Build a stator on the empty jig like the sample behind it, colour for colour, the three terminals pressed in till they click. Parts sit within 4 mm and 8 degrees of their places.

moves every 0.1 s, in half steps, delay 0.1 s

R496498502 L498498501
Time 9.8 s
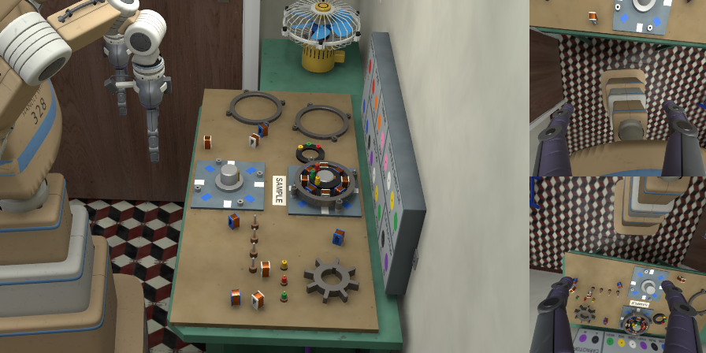C542 R452727539500600500490500599126t500426646i500574647e412653498 L426744599500600500510500401126t500575646i500426647e410662651

R496492502e507502501 L496494502
R498482501e519498497 L496482502e507494501
R498468501e525490496 L498468501e512484501
R496456502e524480499 L498456501e509472500
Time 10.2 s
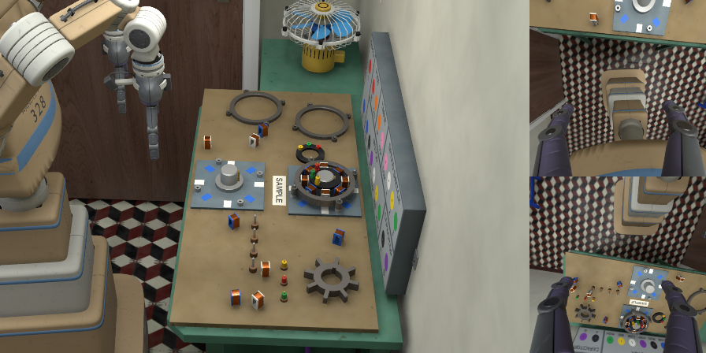C542 R452725539500600500490500599126t500426646i500574647e413653497 L426742599500600500510500401126t500575646i500426647e410661651

R496446502e517472503 L496446502e504466500
R496448500e510468506 L496448500e504466500
R496456502e504464504 L496456502e505468497
R498458501e503460505 L498456501e506466499
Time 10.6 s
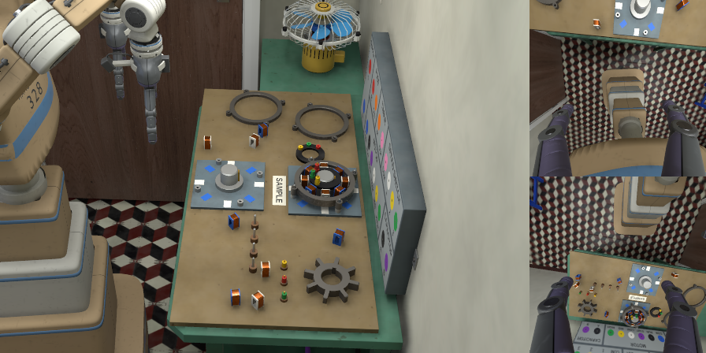C542 R452714539500600500490500599126t500426646i500574647e417646497 L426731599500600500510500401126t500575646i500426647e411654651

R498460501e502460504 L498460501e506466499
R496458502e502460504 L498460501e506466499
R496456502e502460504 L496456502e506466499
R496456502e502462504 L496456502e506468499
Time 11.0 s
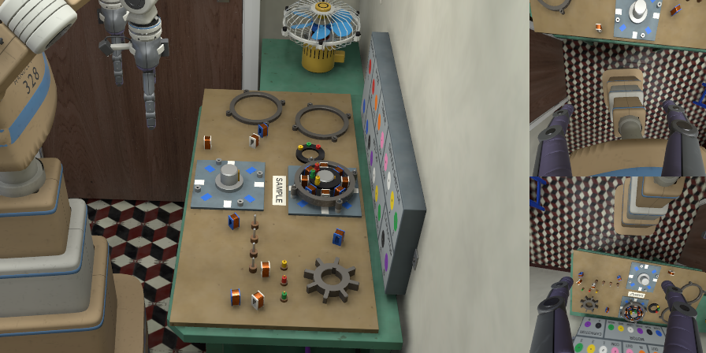C542 R452705539500600500490500599126t500426646i500574647e417637497 L426722599500600500510500401126t500575646i500426647e412646651

R496460502e504462503 L496460502e508470498
R498468501e508466498 L496470502e513476498
R498482501e506480499 L498484501e511490499
Le506502499
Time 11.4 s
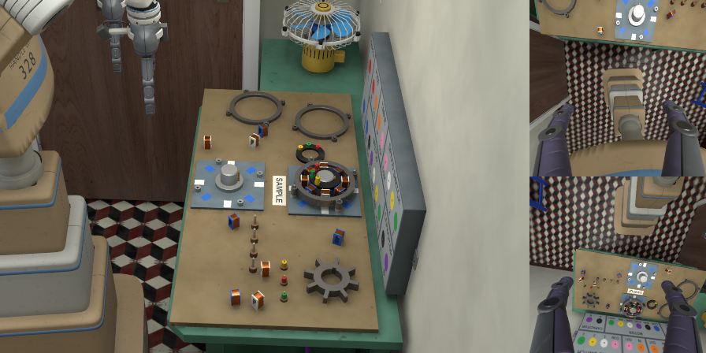C542 R452697539500600500490500599126t500426646i500574647e417629497 L426715599500600500510500401126t500575646i500426647e414639651

hold
hold
hold
hold
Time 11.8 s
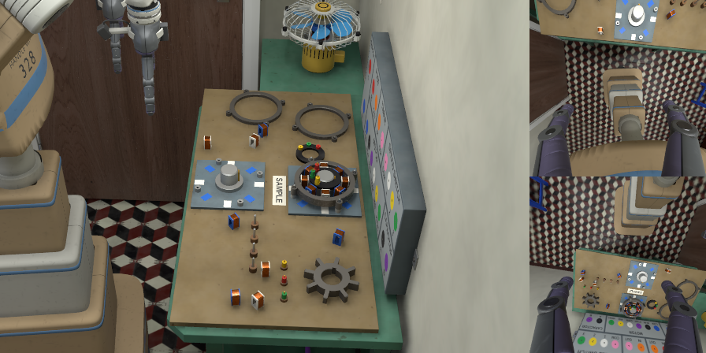C542 R452697539500600500490500599126t500426646i500574647e417628497 L426715599500600500510500401126t500575646i500426647e415639651

B502500501
B507500503
B513499505
R501500502 B519499507
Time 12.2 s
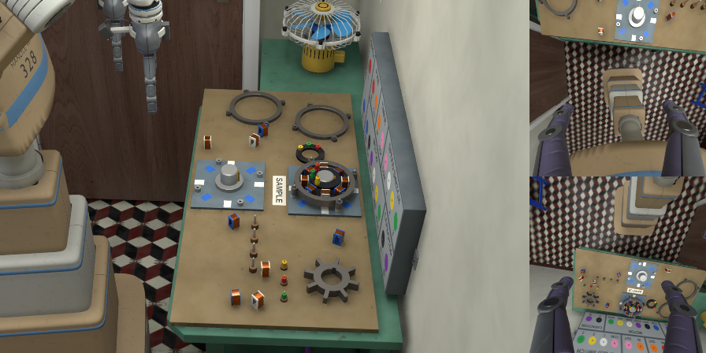C542 R454697539500600500489500599126t500426646i500574647e419628497 L427714600500600500511500401126t500575646i500426647e416639652

B525499509
B530498511
B533498512
B537498513
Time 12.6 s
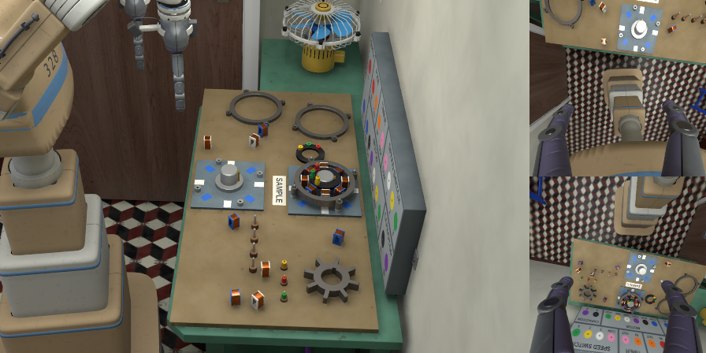C542 R467698543500600500486500599126t500426646i500574647e432628500 L439715603500600500514500401126t500575646i500426647e424639654

L494496501 B540498514
B541498515
B541498515
B542498516
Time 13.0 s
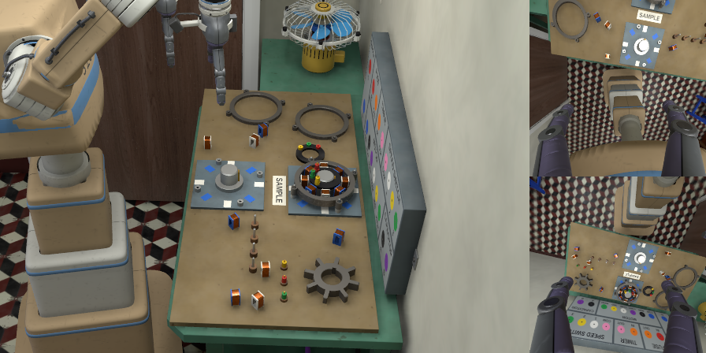C542 R486698549500600500482500598126t500426646i500574647e452628504 L455715607500600500518500402126t500575646i500426647e438639657

B539499515
B537499513
B533498512
B530498511
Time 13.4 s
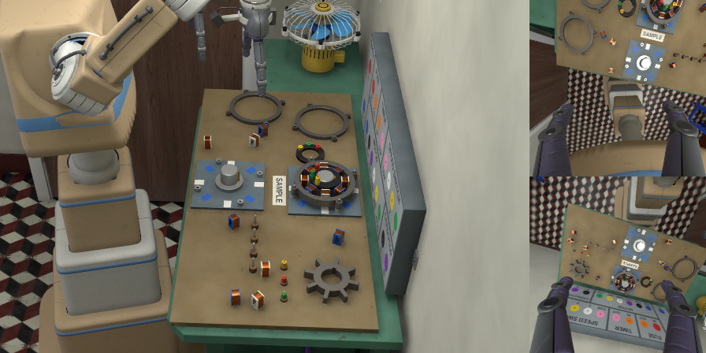C542 R504698556500600500477500597126t500426646i500574647e472628509 L471715613500600500522500403126t500575646i500426647e452639662

B525499509
B519499507
B513499505
hold
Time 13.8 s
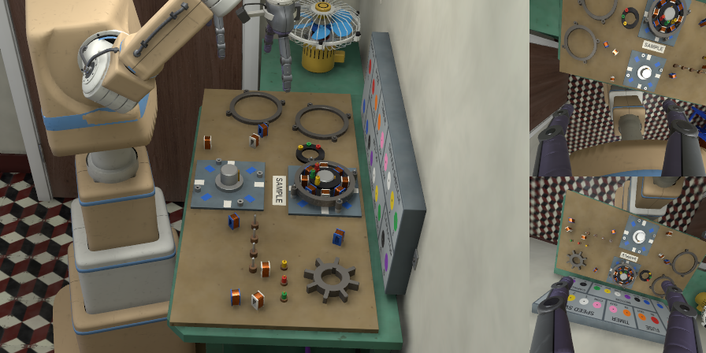C542 R515698560500600500475500597126t500426646i500574647e486628513 L480715616500600500525500403126t500575646i500426647e460639665

hold
R496500497t500501500i500499500 L493500504
R507516483500504500500t500512500i500488500e503504492 L498512523e495498521
R521538467500510500500e502506477 L504526547e484492539
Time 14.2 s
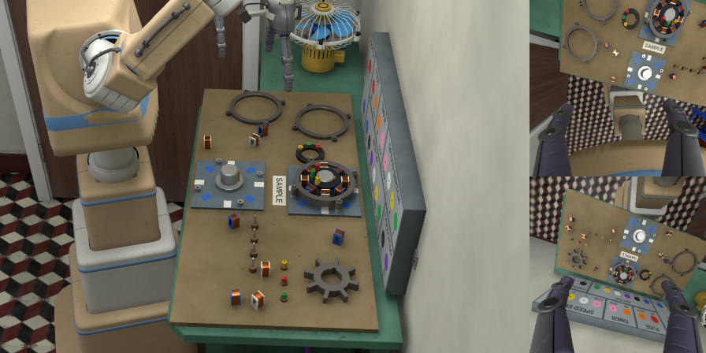C542 R515698559500600500475500597126t500427646i500572647e487628513 L480715617500600500525500403126t500575646i500426647e462639666

R532558448500516500500t500510499i500490499e506512463 L502538571e477492556
R536572433500522500500t500507499i500490499e519528453 L498550586e479504569
R537580428499526498500t500506500i500496500e529544447 L496558594e487524576
R537584426499528498500t500505500i500496500e531552451 L496562598e489538577
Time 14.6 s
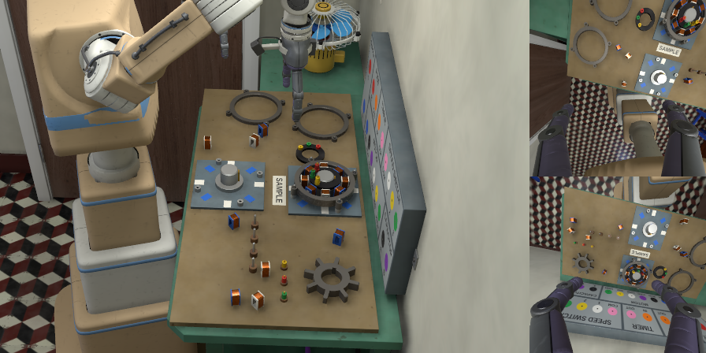C542 R523712547499600500489500599099t500441646i500557646e489631505 L481725633500600500525500403126t500575646i500426647e457638678

R538588425499532498500t500506502i500481501e529556454 L497568600
R537590428499534498500t500499500i500498500e527558460 L497572596
R537592430501534497500t500502500i500494500e529570461 L497576591
R536592433499534498500t500500499i500507499e527574464 L497576584
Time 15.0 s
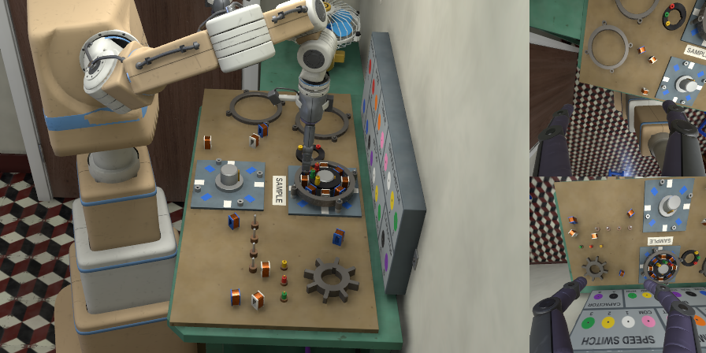C542 R532733531499600500513500599086t500445647i500548647e495644494 L481741654499600500525500403126t500575646i500426647e454648695

R536596433499534498500e525580470 L497580575
R533596436499534498500e521580476 L498578564e491566540
R530602440499534498500e519588479 L497574544501500497500e496560529
R530604445501534497500e517588489 L497564526
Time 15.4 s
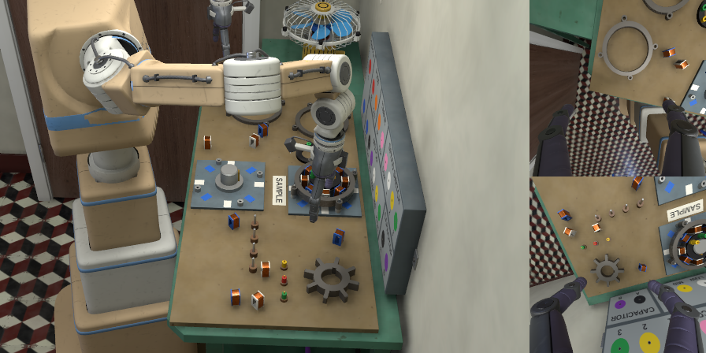C542 R540755516499600500539500592090t500446646i500553646e500660486 L481759670499600500525500403126t500575646i500426647e451661706

R527606451501532497500i500501500e514586497 L496536511
R522606460499528498500
R515594472499520498500
R508580485500516496500 L498496501
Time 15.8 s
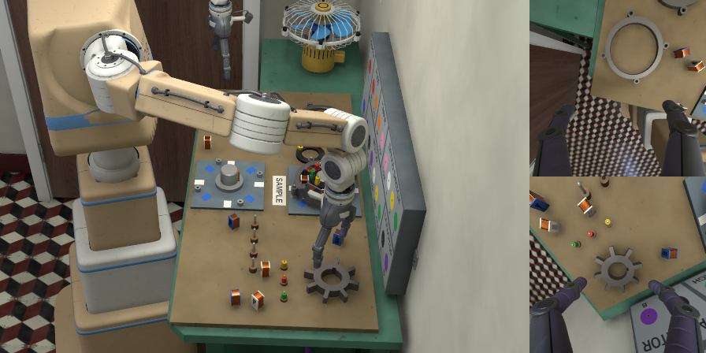C542 R546779506499600500558501581091t500446646i500554646e503679485 L480766672500600500525500403126t500575646i500426647e452668708

R504562494500512496500
R502542499501506497500
R499522503
hold
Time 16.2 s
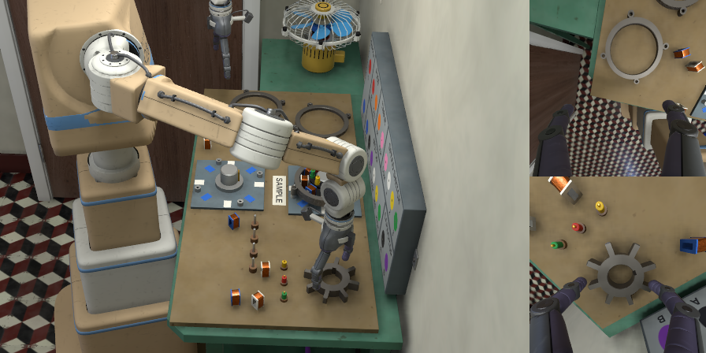C542 R547792504500600500564500577091t500446646i500554646e505689488 L481766672500600500525500403126t500575646i500426647e452667708

hold
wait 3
R497494504
L496496502
R496494502
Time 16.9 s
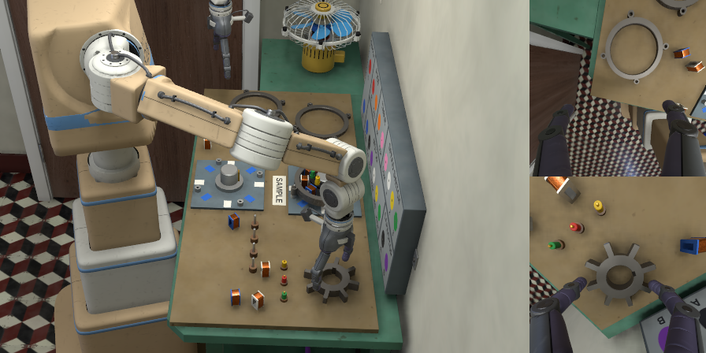C542 R547792504500600500564500577091t500446646i500554646e505689488 L481766672500600500525500403126t500575646i500426647e452667708

hold
L497498499
hold
R501502502
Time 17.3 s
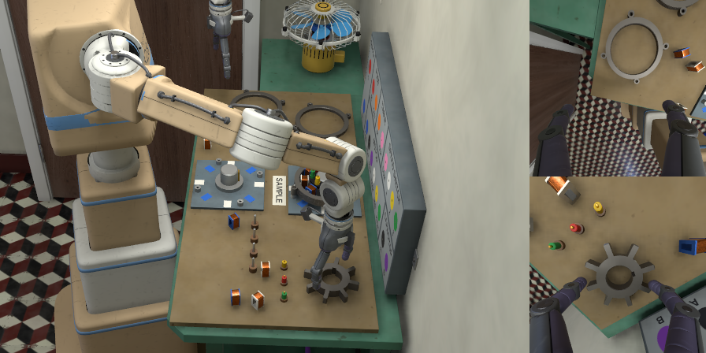C542 R547792504500600500564500577091t500446646i500554646e505689488 L480766672500600500525500403126t500575646i500426647e451667708

R502508504
R499520503498502501500
R498532501
R498524501500500500500
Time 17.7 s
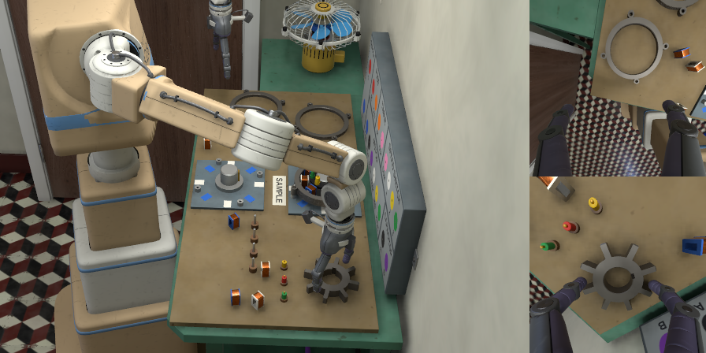C542 R548796505500600500565500576091t500446646i500554646e505691490 L480766672500600500525500403126t500575646i500426647e452667708

hold
hold
R496496500
Rt500504500i500496500
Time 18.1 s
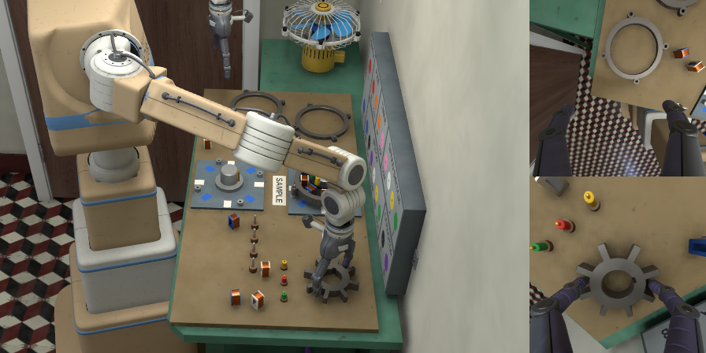C542 R548798505500600500564500577091t500446646i500554646e506694492 L480766672500600500525500403126t500575646i500426647e451667708

Rt500505500i500495500
Ri500495500
Ri500495500
Rt500501500i500495500
Rt500502500i500495500
Rt500503500i500495500
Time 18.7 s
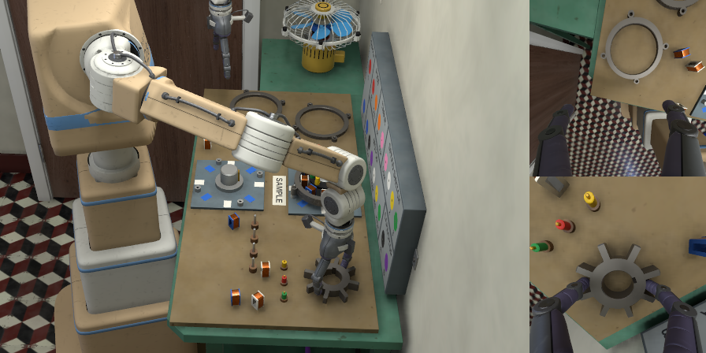C542 R548798505500600500564500576078t500451646i500546646e506694492 L480766672500600500525500403126t500575646i500426647e451667708

Rt500503500i500499500
Rt500499500
Rt500514499i500477497
Rt500533494i500451486
Rt500548484i500435468
Rt500548483i500435467
R492480506500486500500t500550482i500434465
R486460516500470500500
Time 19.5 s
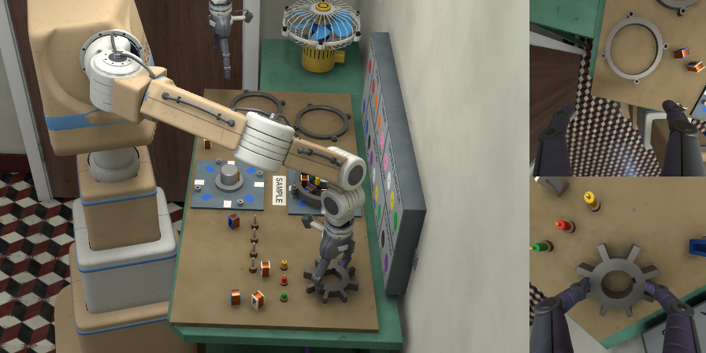C542 R547798505500600500563500577071t500455646i500543646e506694492 L481766672500600500525500403126t500575646i500426647e451667708

R478454531499452498500
R468452543500438500500
R462460546500430500500
R464470545500428500500
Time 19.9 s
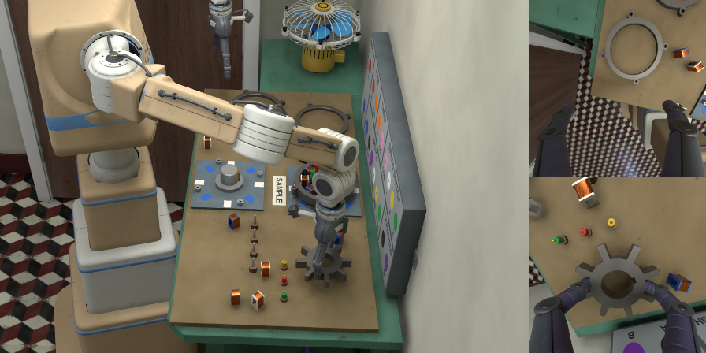C542 R542790512500600500528500596070t500456646i500543646e505687489 L480766672500600500525500403126t500575646i500426647e451667708

R464476545500426500500
R467478541501428502500e504492509
R467480541501428502500e505496511
R467482541500428500500
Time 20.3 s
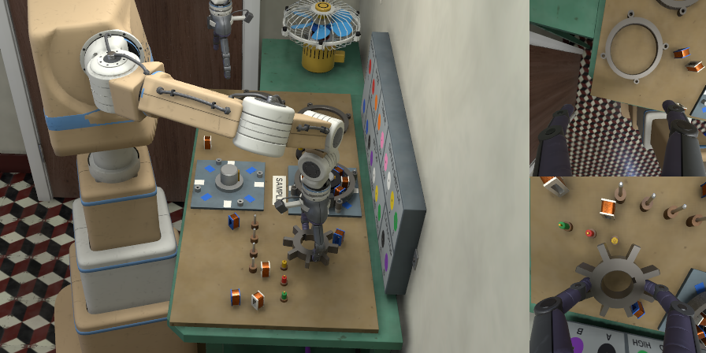C542 R535786521500600500473500596070t500456646i500543646e505683489 L481766672500600500525500403126t500575646i500426647e451667708

R469482540500426500500
R470484538498428501500
R471484537500430500500e508498521 Le500502500
R471484539501428502500e509498518
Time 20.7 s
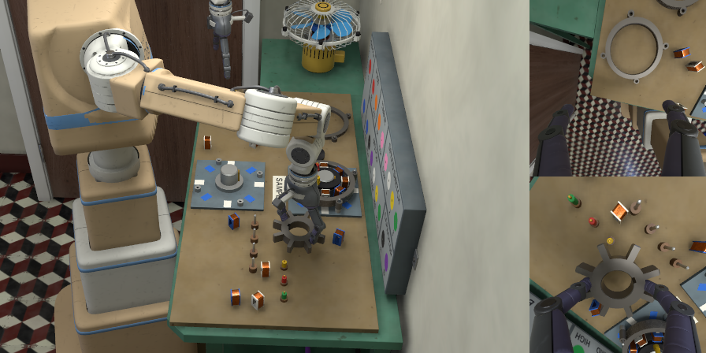C542 R529784530500600499426501567070t500456646i500543646e507681492 L481766672500600500525500403126t500575646i500426647e452667708

R471484535501428502500
R471484535500426500500
R472486534500428500500
R472486534500430500500e507500523
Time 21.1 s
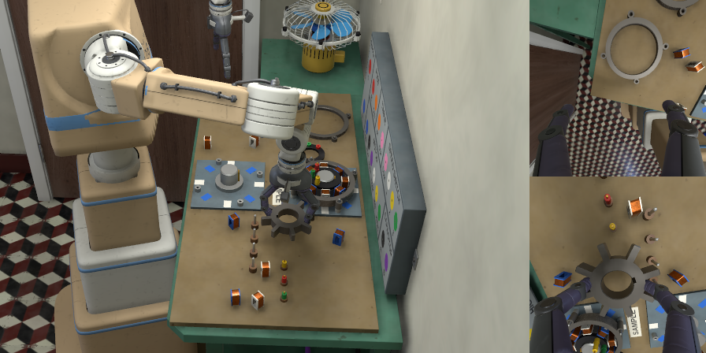C542 R523783537500600500402500517070t500456646i500543646e508680496 L481766672500600500525500403126t500575646i500426647e451667708

R471486535500428500500e506502526
R471488535500428500500
R472488534500430500500
R474488533500430500500
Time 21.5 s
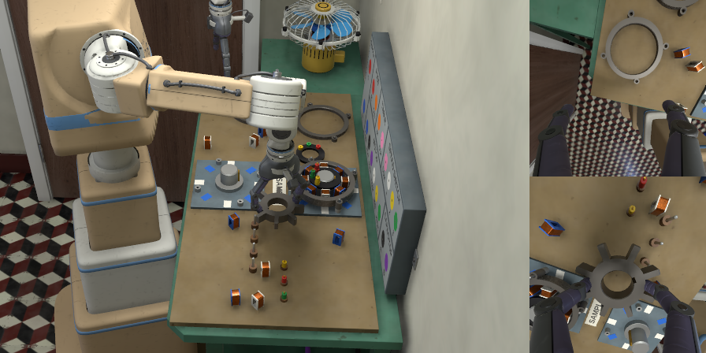C542 R517781545500600500407500463070t500456646i500543646e510679502 L480766672500600500525500403126t500575646i500426647e452667708

R471488535501426502500
R471488535501426502500
R471488535500428500500e505484540
R471488535500428500500e504482543
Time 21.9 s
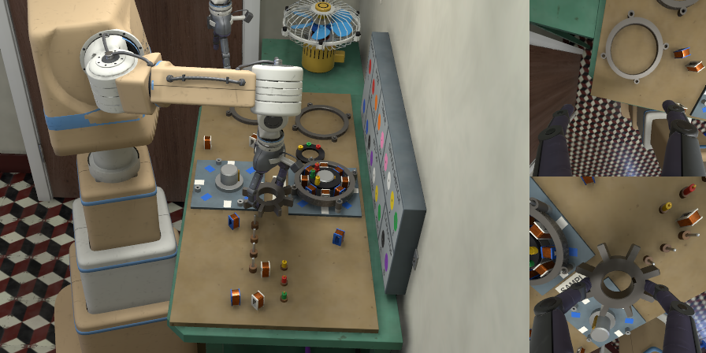C542 R511780553500600500441500419070t500456646i500543646e511678509 L480766672500600500525500403126t500575646i500426647e451667708

R471488535500430500500
R471488537500428500500
R470490538500428500500
R468490538503428501500
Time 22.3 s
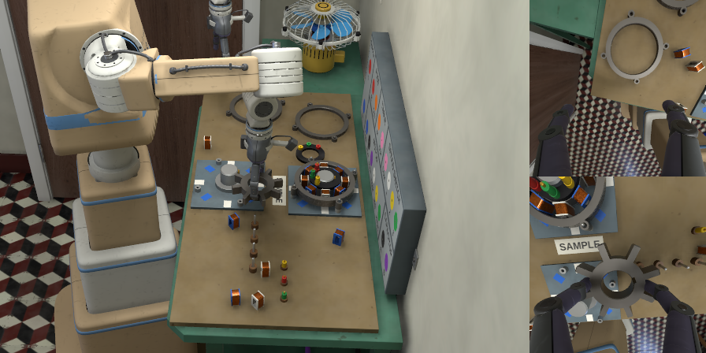C542 R506779561500600499492499400070t500456646i500543646e512675519 L480766672500600500525500403126t500575646i500426647e452667708

R468490538503428501500
R466490539500428500500
R465492542500428500500e489490559
R464492545500428500500e486490561
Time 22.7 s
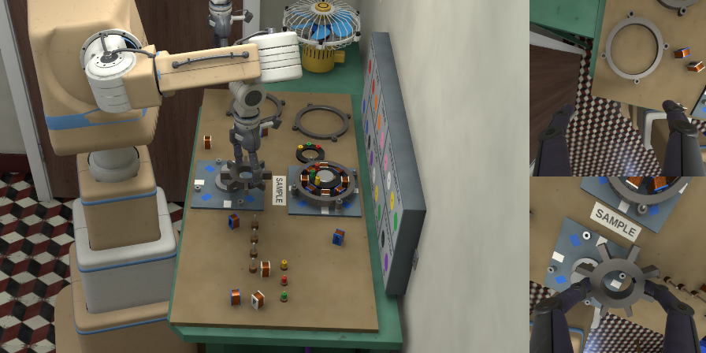C542 R498779570500600500546500411070t500456646i500543646e511674529 L480766672500600500525500403126t500575646i500426647e452667708

R462494548500428500500e485494559
R460496549500432500500e481498561
R466506539502446499500e484504548
R477514525503464501500e488512533
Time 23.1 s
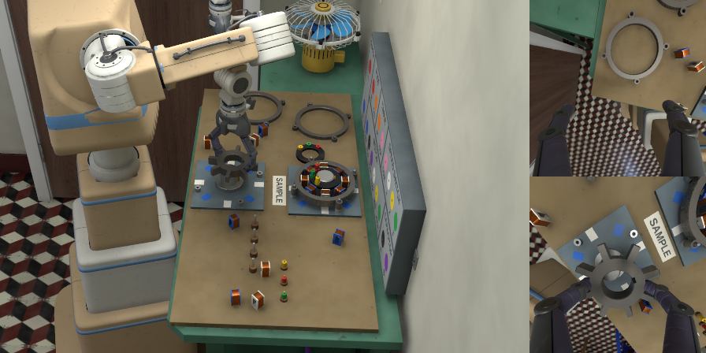C542 R490779581500600499585499447070t500456646i500543646e507673543 L480766672500600500525500403126t500575646i500426647e451667708

R487510511501480502500
R496498502
hold
hold
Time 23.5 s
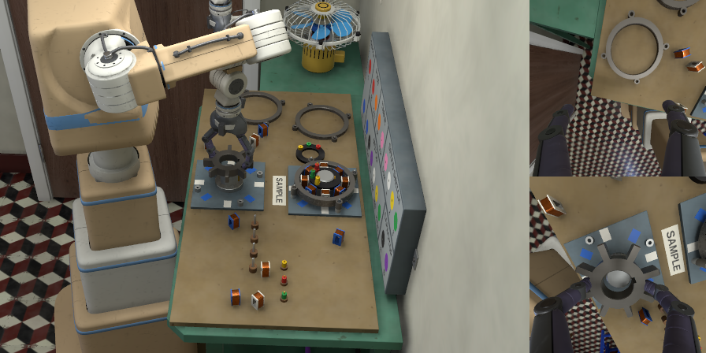C542 R488782584500600500591500459070t500456646i500543646e505675548 L480766672500600500525500403126t500575646i500426647e452667708

hold
hold
R500494496
R499494494
R499494494
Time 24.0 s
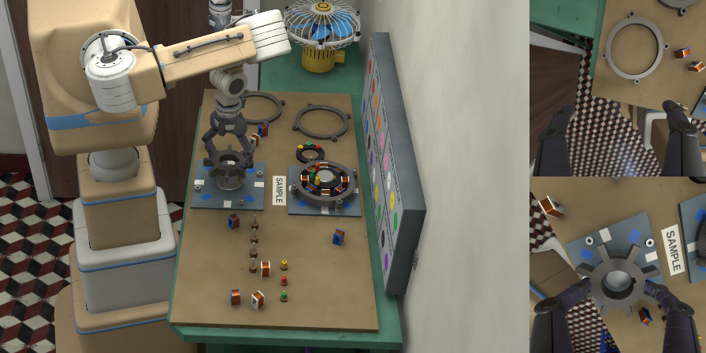C542 R488782584500600500591500459070t500456646i500543646e506675548 L480766672500600500525500403126t500575646i500426647e451667708

hold
hold
R500498500
R500504500
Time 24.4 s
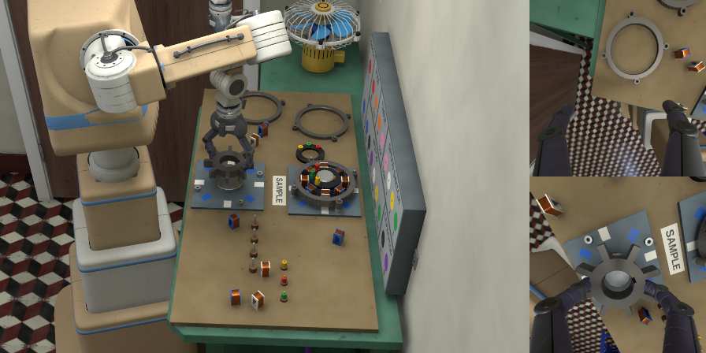C542 R489782583500600500591500458070t500456646i500543646e506675548 L480766672500600500525500403126t500575646i500426647e451667708

R500506500
R499508498
R498512496
R498516496e503524496
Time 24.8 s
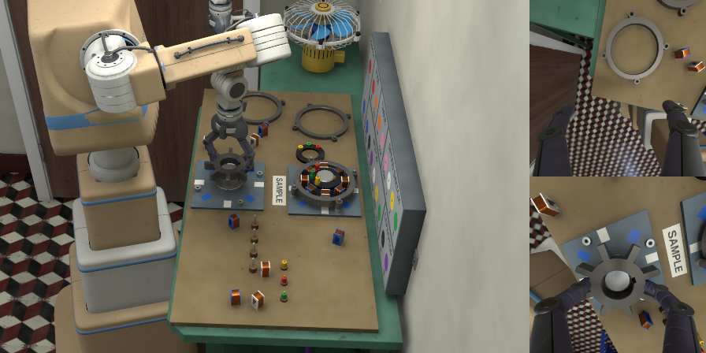C542 R489785584500600500591500458070t500456646i500543646e506677548 L480766672500600500525500403126t500575646i500426647e451667708

R499520498e504540496
R499520498
R498518496500500500500
R499514498
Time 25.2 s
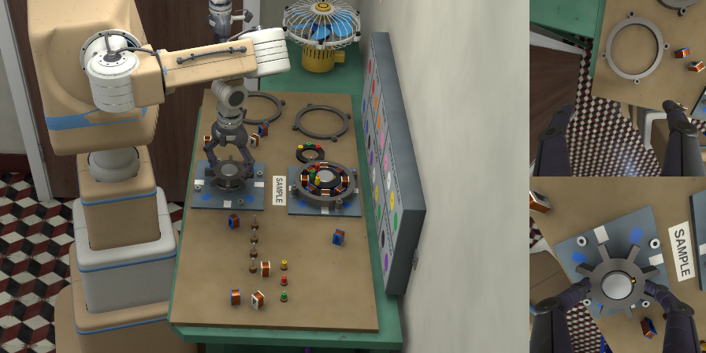C542 R489791584500600500591500458070t500456646i500543646e506684547 L480766672500600500525500403126t500575646i500426647e451667708

R497504499
hold
hold
R498500496t500527495i500460490
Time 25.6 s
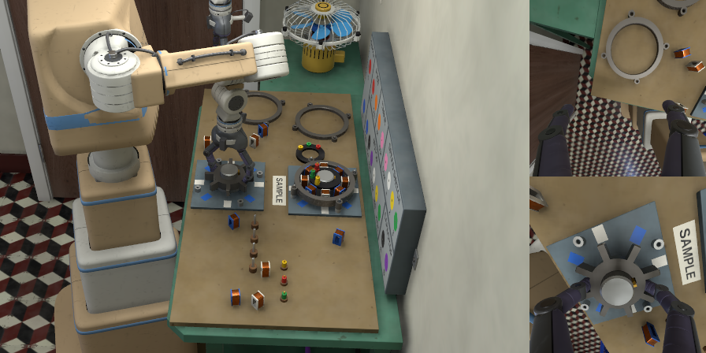C542 R489793584500600500591500459071t500456645i500543646e506686548 L480766672500600500525500403126t500575646i500426647e451667708

Rt500501500i500500501
Rt500498500i500502500
Rt500496500i500503500
Rt500491500i500509500
R499498498t500490500i500510500
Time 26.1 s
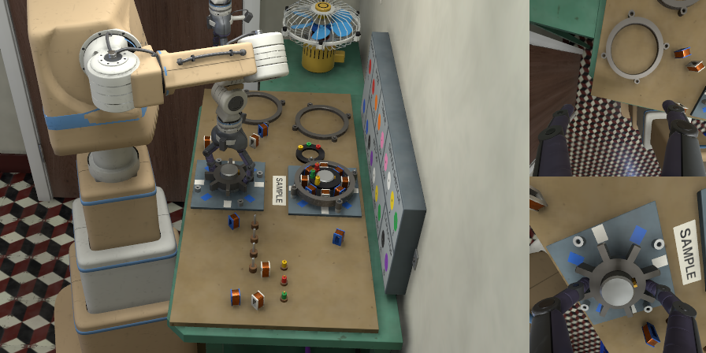C542 R489793584500600499591500459078t500452645i500547647e506686548 L480766672500600500525500403126t500575646i500426647e452667708

Rt500495500i500506500
hold
hold
hold
R498482496
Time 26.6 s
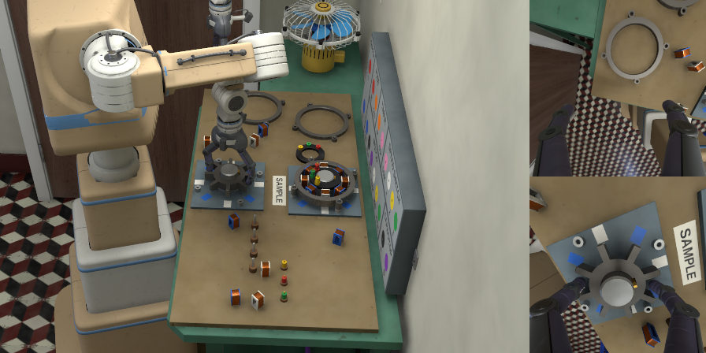C542 R489793584500600499591500459093t500445646i500554647e506686548 L480766672500600500525500403126t500575646i500426647e452667708

R498454496
R499448498
R497468499
R498486496
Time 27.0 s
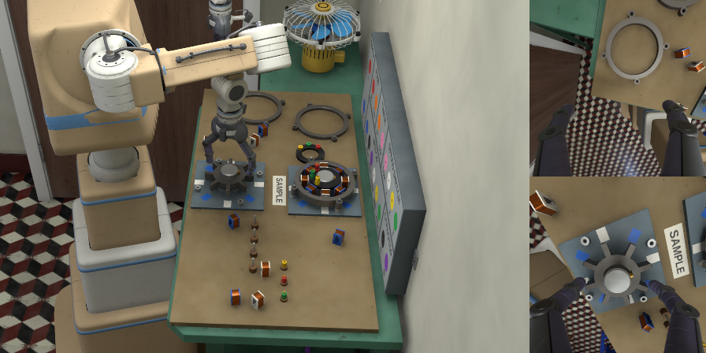C542 R489786584500600500591500459093t500445646i500554647e506681547 L480766672500600500525500403126t500575646i500426647e452667708

hold
hold
hold
R499490485500504500500t500517501i500488500
R502480468500512500500
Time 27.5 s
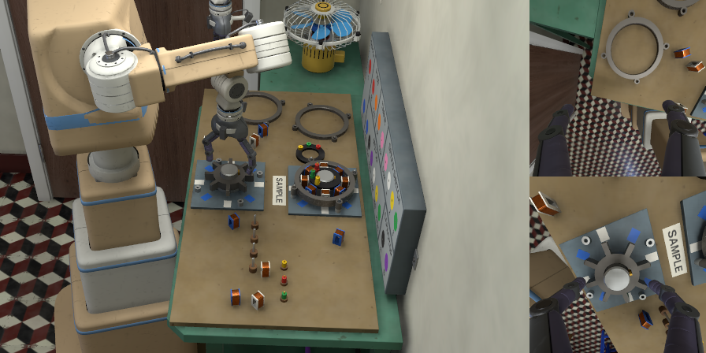C542 R489785583500600500591500459093t500445646i500554647e507680546 L480766672500600500525500403126t500575646i500426647e452667708

R505482448500522500500t500512500i500489500
R506488432500530500500t500502500i500488500
R507496420500534500500i500488500
R508502418499536498500t500503500i500488500
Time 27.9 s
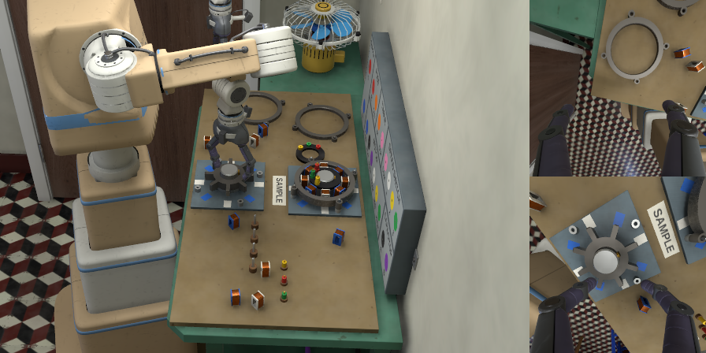C542 R490782573500600500583500445063t500460646i500540647e510677537 L480766672500600500525500403126t500575646i500426647e452667708

R509506419499538498500t500511500i500488500
R508510427500534500500t500512500i500495500
R505514435500528500500t500512500i500494500e503526425
R504518446500522500500t500505499i500491498e499528436
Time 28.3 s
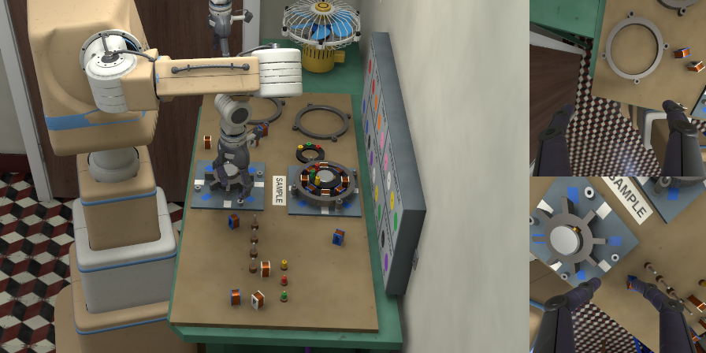C542 R492783556500600500566500425041t500469647i500527647e512679520 L480766672500600500525500403126t500575646i500426647e451667708

R503520465500516500500t500518494i500470489e494536456
R502520481499510498500t500508498i500491498e496536470
R500512491t500498501i500508502e497524486
R498502496500500500500i500515505e498506496
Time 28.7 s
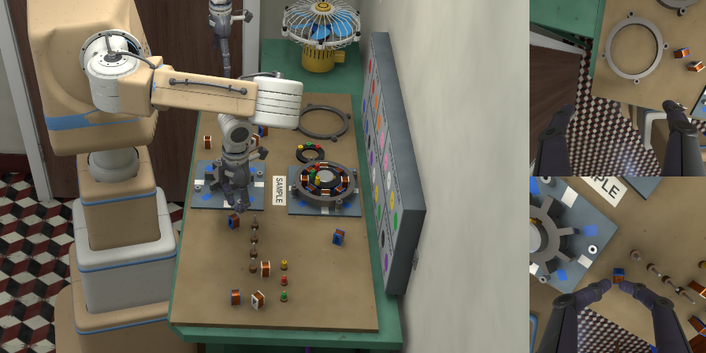C542 R493788548500600500555500417006t500485643i500508641e511686509 L480766672500600500525500403126t500575646i500426647e451667708

Ri500510503
hold
R498498501
hold
R497510499
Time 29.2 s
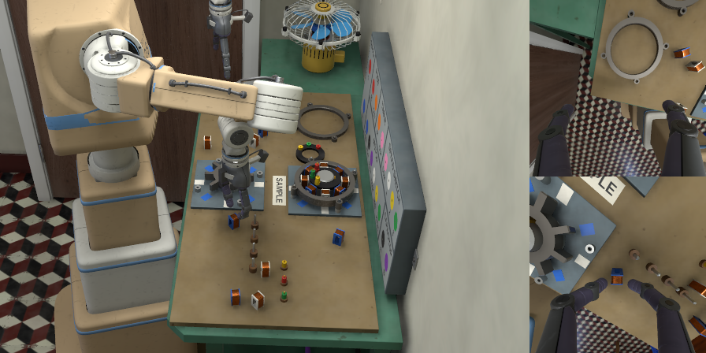C542 R493789548500600500555500417029t500477646i500523647e511687508 L480766672500600500525500403126t500575646i500426647e452667708

R497532499
R498534501
R499516498
hold
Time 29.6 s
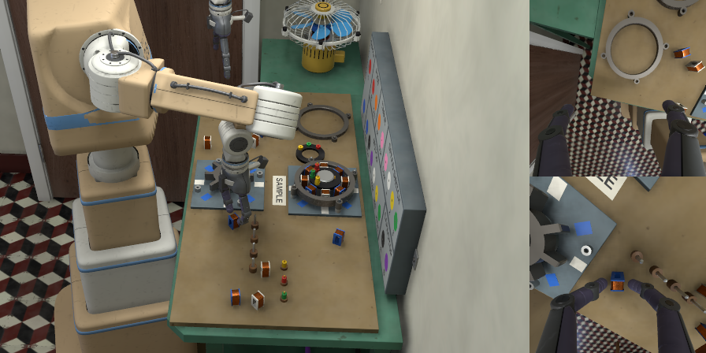C542 R493794548500600500555500417029t500477646i500523647e511691509 L480766672500600500525500403126t500575646i500426647e452667708

R497498499
hold
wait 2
R498496501
hold
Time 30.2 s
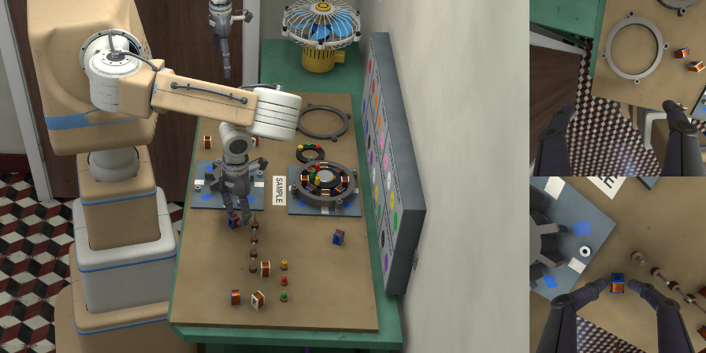C542 R493795548500600500555500417029t500477646i500523647e511692509 L480766672500600500525500403126t500575646i500426647e452667708

R498498501
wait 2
Rt500504500i500495500
hold
Rt500504500i500495500
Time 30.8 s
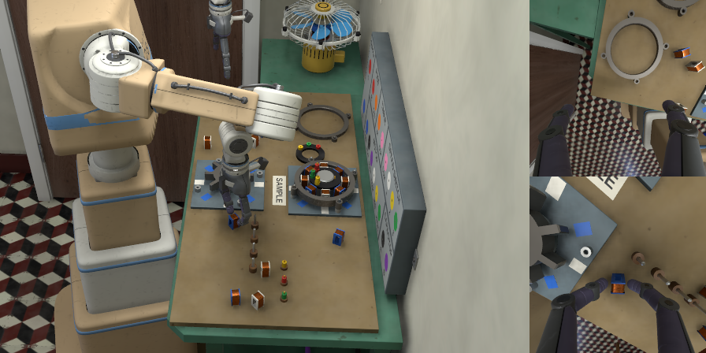C542 R493795548500600500555500417025t500479646i500521647e511692509 L480766672500600500525500403126t500575646i500426647e452667708

Rt500504500i500495500
Rt500504500i500495500
Rt500501500i500499499
Rt500509496i500485493
Rt500519491i500471485
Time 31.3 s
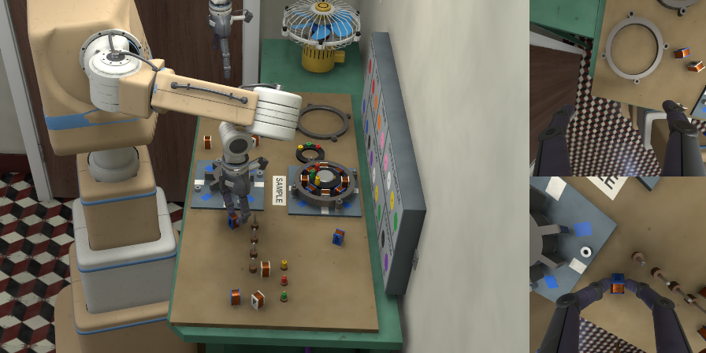C542 R493795548500600500555500417018t500482646i500517647e511692509 L480766672500600500525500403126t500575646i500426647e452667708

R498494501500504500500t500525487i500463479
R500474504500516500500
R503456510500532500500i500465480
R509450522500552500500
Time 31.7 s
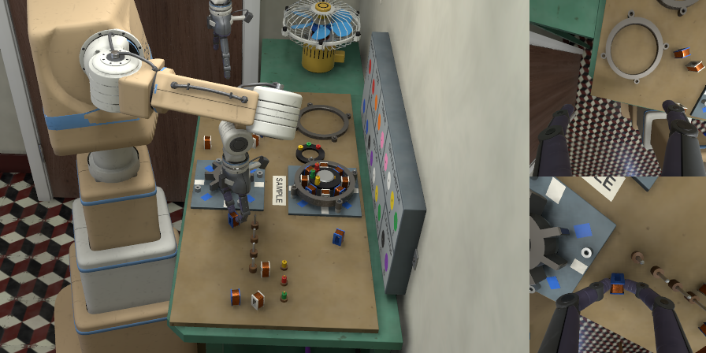C542 R494793549500600500551500414014t500484645i500515646e511690509 L480766672500600500525500403126t500575646i500426647e452667708

R515452535500568500500
R516462541500574500500
R517474543500574500500
R518484545499574498500
